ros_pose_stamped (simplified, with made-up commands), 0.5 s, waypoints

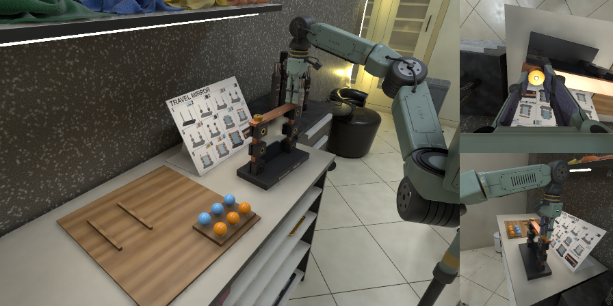R 718 -301 258, 0 1 -100, -11 99 1, 27. Base. Camera 295 705 625, 50 -71 -50, -81 -59 1
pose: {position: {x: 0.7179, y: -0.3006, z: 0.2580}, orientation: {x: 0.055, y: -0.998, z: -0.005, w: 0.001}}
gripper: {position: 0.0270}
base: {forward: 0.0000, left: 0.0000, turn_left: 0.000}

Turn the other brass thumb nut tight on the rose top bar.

pose: {position: {x: 0.7183, y: -0.3017, z: 0.2570}, orientation: {x: 0.048, y: -0.999, z: -0.005, w: 0.002}}
gripper: {position: 0.0382}
